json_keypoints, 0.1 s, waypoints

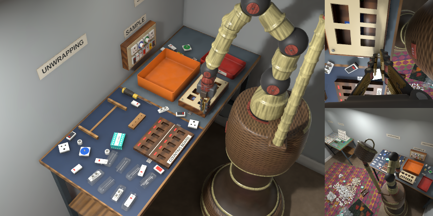R 332 -36 64, 1 0 -100, -97 22 -1, 7. Base. Camera 248 1228 1474, 16 -64 -75, -97 -24 0
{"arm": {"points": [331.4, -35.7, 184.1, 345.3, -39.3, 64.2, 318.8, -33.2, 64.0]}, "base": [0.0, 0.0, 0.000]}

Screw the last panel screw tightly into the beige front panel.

{"arm": {"points": [335.7, -37.8, 184.8, 341.5, -46.6, 64.8, 330.0, -29.8, 64.7]}, "base": [0.0, -0.2, 0.000]}
